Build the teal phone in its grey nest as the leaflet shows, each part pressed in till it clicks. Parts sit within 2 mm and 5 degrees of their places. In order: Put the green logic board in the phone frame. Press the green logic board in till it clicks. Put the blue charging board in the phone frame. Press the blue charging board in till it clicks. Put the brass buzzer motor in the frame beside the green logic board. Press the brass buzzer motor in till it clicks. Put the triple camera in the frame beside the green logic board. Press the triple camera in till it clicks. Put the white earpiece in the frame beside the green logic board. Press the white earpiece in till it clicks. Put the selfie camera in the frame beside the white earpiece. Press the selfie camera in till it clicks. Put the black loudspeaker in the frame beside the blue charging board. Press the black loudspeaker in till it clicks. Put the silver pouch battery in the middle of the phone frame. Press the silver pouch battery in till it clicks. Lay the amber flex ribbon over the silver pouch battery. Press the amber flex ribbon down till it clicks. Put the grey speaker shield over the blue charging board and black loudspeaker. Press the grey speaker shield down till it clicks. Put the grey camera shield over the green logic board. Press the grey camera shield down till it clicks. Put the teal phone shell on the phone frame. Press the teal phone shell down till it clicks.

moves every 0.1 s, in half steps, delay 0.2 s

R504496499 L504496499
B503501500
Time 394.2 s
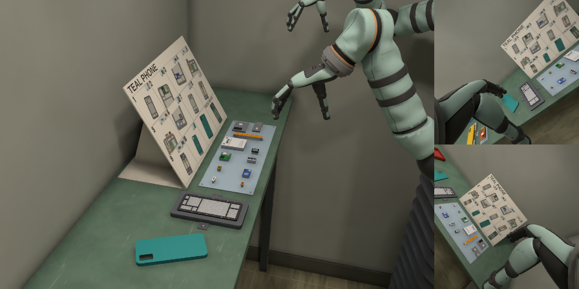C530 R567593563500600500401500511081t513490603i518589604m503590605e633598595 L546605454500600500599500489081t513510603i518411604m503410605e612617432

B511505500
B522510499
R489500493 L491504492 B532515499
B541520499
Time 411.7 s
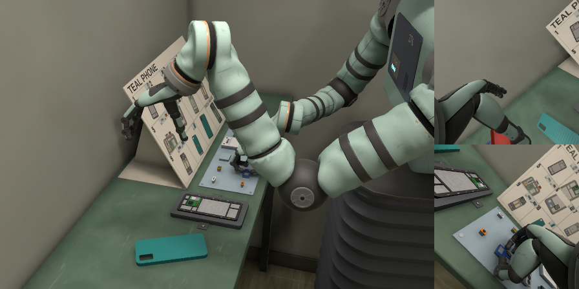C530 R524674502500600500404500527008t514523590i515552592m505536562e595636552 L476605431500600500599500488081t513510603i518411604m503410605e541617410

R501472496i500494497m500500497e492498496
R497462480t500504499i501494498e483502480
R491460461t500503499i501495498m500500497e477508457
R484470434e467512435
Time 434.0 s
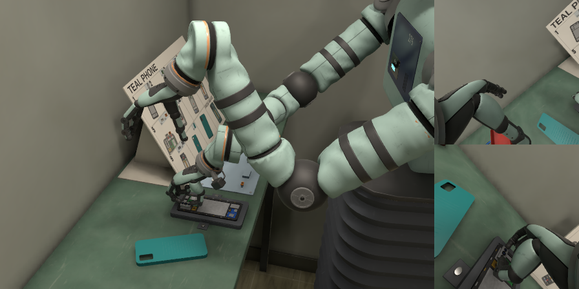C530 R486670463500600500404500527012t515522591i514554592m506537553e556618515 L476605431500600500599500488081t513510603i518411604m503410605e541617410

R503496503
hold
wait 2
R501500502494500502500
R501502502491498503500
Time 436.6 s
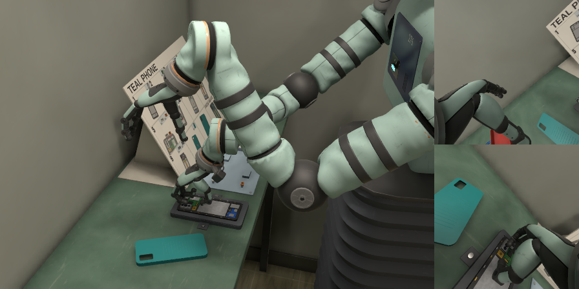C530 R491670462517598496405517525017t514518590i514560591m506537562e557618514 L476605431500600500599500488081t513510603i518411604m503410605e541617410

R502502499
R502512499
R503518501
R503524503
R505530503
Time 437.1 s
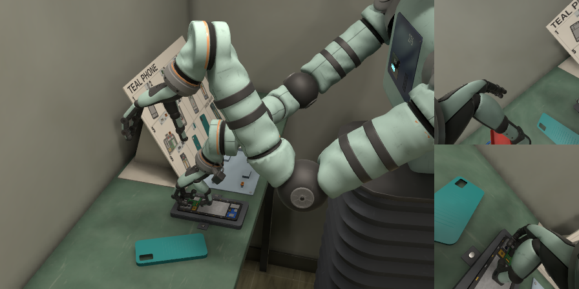C530 R491671462517599496405517525017t514518590i514559591m506537562e557618513 L476605431500600500599500488081t513510603i518411604m503410605e541617410

R505530503i499504504
Ri498505506
Ri498506508
Ri498507509
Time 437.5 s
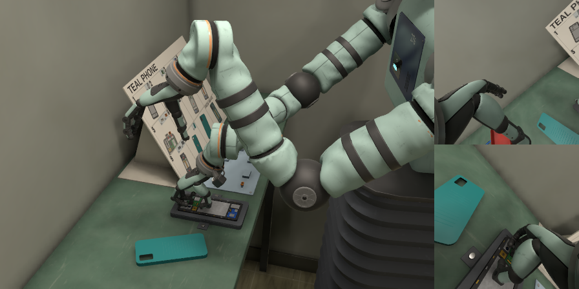C530 R491672462514599496404515525015t514518590i515556586m506537562e557618513 L477605431500600500599500488081t513510603i518411604m503410605e541617409

Ri497508509
Ri497510509
Ri497511510
Ri497513510
R508514504
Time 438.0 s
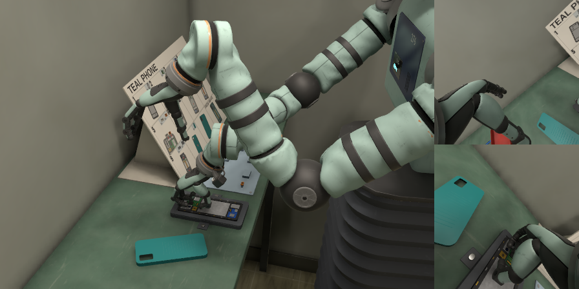C530 R490672462513599496404514525015t514518590i515555588m506537562e557618513 L476605431500600500599500488081t513510603i518411604m503410605e541617409

R508488506500502494500i497514509
R512468523502502499500t501505500i500499503
R519456555504502505500i501493498
R531458580503502509500i501498495
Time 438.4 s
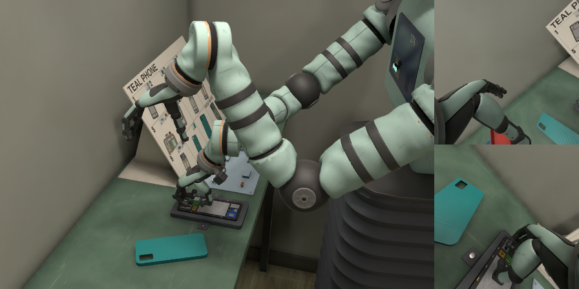C530 R491670462514599496405515526019t514518590i513563596m506537562e557619514 L476605431500600500599500488081t513510603i518411604m503410605e541617410

R539474597504502511500t500503500i500500497e539530590
R540490598506500511500i500497499e539522590
R535496592505500509500i501495500e540516581
R527500573504502507500t500502500i501495500e536510564
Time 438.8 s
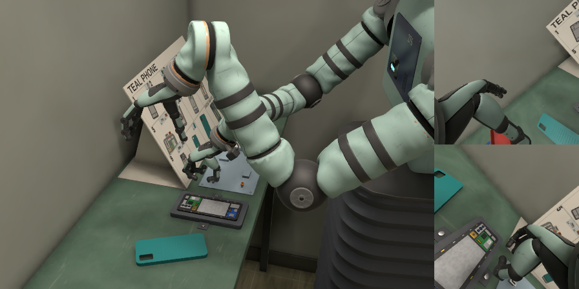C530 R497663480506600498404506527012t515524590i514559592m506537562e564625529 L476605431500600500599500488081t513510603i518411604m503410605e541617410

R517504551504502505500t500499500i500499500
R510504528t500501499i500497498m500500499
Rt500499500i500499500m499500500
R503498501500500500500i500499500
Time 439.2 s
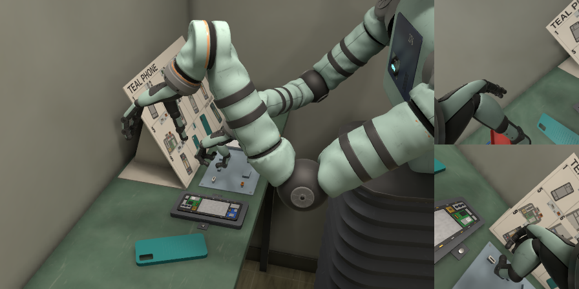C530 R502664494501600501404501528008t515525590i515553591m506537562e572628545 L476605431500600500599500488081t513510603i518411604m503410605e541617410

Rt500502499i500497499m500500499
Rt500500501i500499500m500500501
R504508499t500503499i500498499m500499500
R505526496499500503500t500500501i500501501m500500501
R504538494t500501501
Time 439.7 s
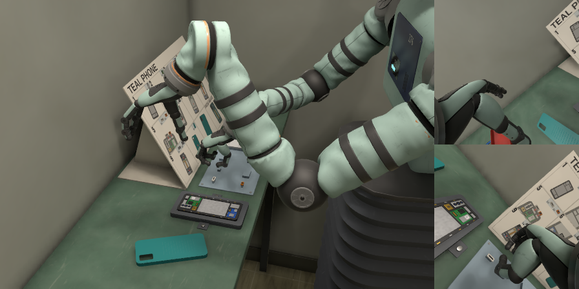C530 R502664495501600501404501528006t515526590i515551591m505537561e573628545 L476605431500600500599500488081t513510603i518411604m503410605e541617410

R503538497t500500501
R504526499500498500500
R504510501
R503500501
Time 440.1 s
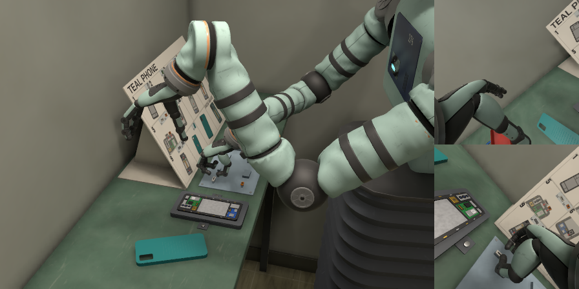C530 R502672494500600500404500528005t515526591i515552592m505537562e574629544 L476605431500600500599500488081t513510603i518411604m503410605e541617410

hold
Rt500505500i500495500
hold
Ri500495500
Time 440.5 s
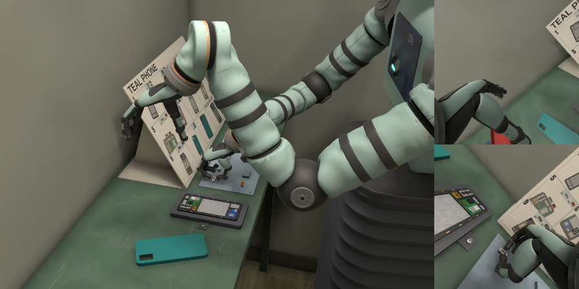C530 R503673494500600500404500527005t515526591i515552592m505537562e574629545 L476605431500600500599500488081t513510603i518411604m503410605e541617410

Rt500504500i501495500
Ri501495500
Rt500499499i500499499
R502490499t500501498i500498498m500500499
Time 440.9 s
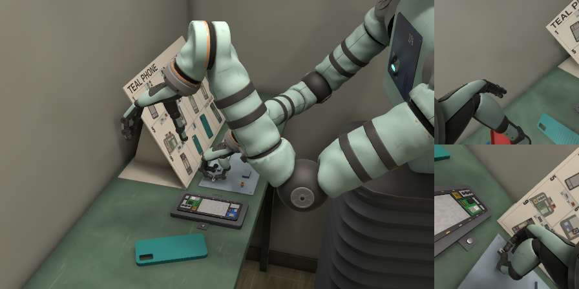C530 R502673494500600500404500527000t515531591i516547592m505537562e574629545 L476605431500600500599500488081t513510603i518411604m503410605e541617410

R500476500t501504496i501496496m500500497
R491464486500502500500t501506497i501495497e484492489
R477460463500504500500t501506497m500500497e466488463
R461466439500506500500t501507497i501494497m500500497e454484438
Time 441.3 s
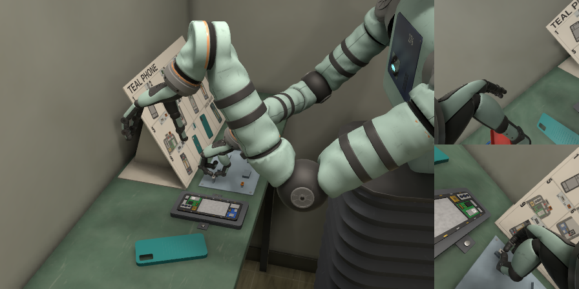C530 R501669493500600500404500528000t515530590i516546591m505537560e573629543 L476605431500600500599500488081t513510603i518411604m503410605e541617410

R448480421501506502500e445476417
R445496417501506502500m500500497
R449508424500506500500
R464518443500504500500
